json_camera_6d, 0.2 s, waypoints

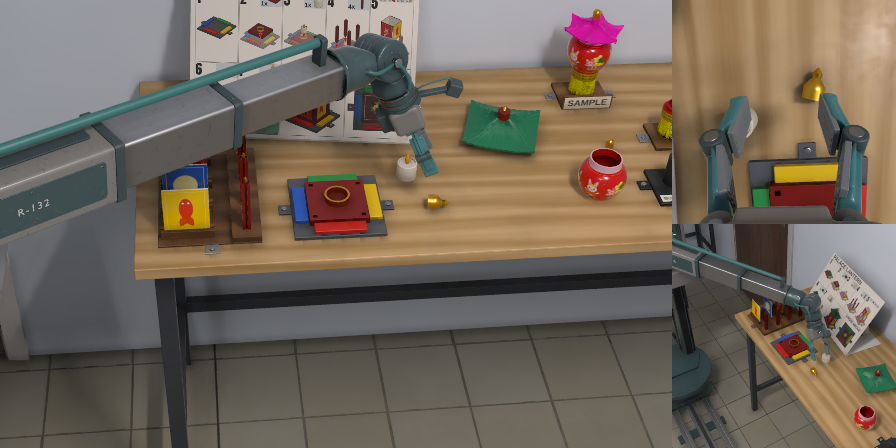R 158 -118 1951, 39 66 64, 10 66 -74, 58. Base. Camera 1284, 3 -75 -66
{"arm": {"position": [0.158, -0.118, 1.951], "rotation": [0.917, -0.350, -0.191, 0.097, 0.662, -0.743], "gripper": 0.058}, "base": [0.000, 0.000, 0.000]}

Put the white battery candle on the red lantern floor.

{"arm": {"position": [0.143, -0.146, 1.963], "rotation": [0.800, -0.543, -0.256, 0.210, 0.652, -0.729], "gripper": 0.058}, "base": [0.000, 0.000, 0.000]}
